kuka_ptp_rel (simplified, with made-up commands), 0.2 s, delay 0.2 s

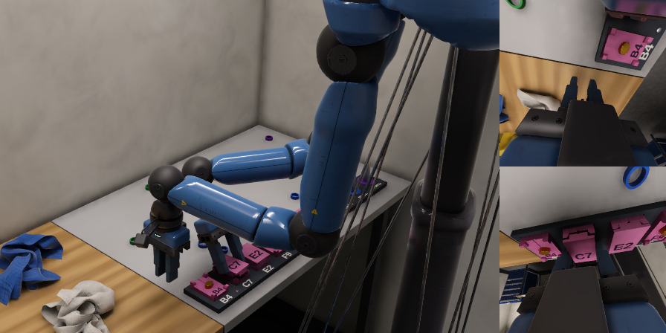R joints -37 11 78 24 -105 60, 316 76 46, -45 16 -88, -34 -94 0, 47. L joints -4 -2 102 0 -100 -106, 424 193 67, 0 0 -100, -94 34 0, 22. Torso joints 767. Base. Camera -97 1286 966, 27 -85 -46, -94 -33 5

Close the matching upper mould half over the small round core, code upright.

R: PTP_REL {A1 0.01, A2 -0.34, A3 0.93, A4 0.12, A5 -0.41, A6 0.14}
R: GRIP(58.1)
L: PTP_REL {A1 -0.12, A2 -0.20, A3 0.30, A4 -0.04, A5 -0.02, A6 0.11}
